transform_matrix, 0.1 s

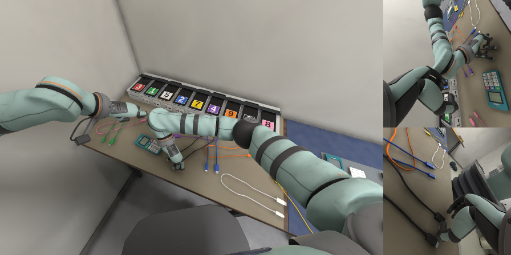R 362 10 781, -5 9 -99, -89 -45 0, 13, tips 14 21 91, 14 57 91, 5 37 62. L 467 129 967, 41 7 -91, -17 99 0, 13, tips 14 -22 90, 14 -57 91, 5 -36 62. Base. Head -9 46. Camera 153 -10 1329, 57 -10 -82, -15 -99 2
right matrix: 0.445 -0.894 -0.051 0.362 -0.889 -0.448 0.094 0.010 -0.106 0.003 -0.994 0.781; gripper: 0.013; thumb: 0.014 0.021 0.091; index: 0.014 0.057 0.091; middle: 0.005 0.037 0.062
left matrix: -0.894 -0.172 0.414 0.467 -0.155 0.985 0.074 0.129 -0.421 0.002 -0.907 0.967; gripper: 0.013; thumb: 0.014 -0.022 0.090; index: 0.014 -0.057 0.091; middle: 0.005 -0.036 0.062
base: 0.000 0.000 0.000
head: -0.149 0.798

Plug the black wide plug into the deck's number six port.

right matrix: 0.540 -0.840 -0.061 0.361 -0.835 -0.543 0.086 0.006 -0.105 0.005 -0.994 0.768; gripper: 0.014; index: 0.014 0.058 0.091
left thumb: 0.015 -0.021 0.090; index: 0.014 -0.058 0.091
